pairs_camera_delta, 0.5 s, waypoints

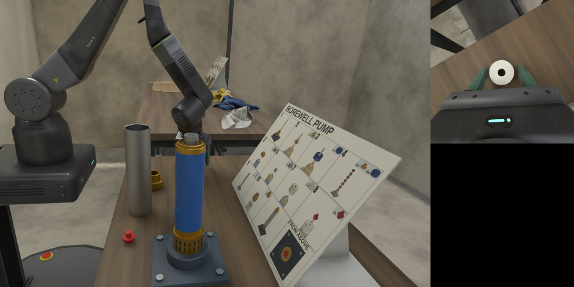R -66 57 973, 7 66 75, 97 14 -21, 68. Base. Camera 1129, 6 -94 -33

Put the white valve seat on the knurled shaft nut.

position x=-1 y=+0 z=-1 rotation rx=-0.3 ry=+0.1 rz=-0.3 grip=-27
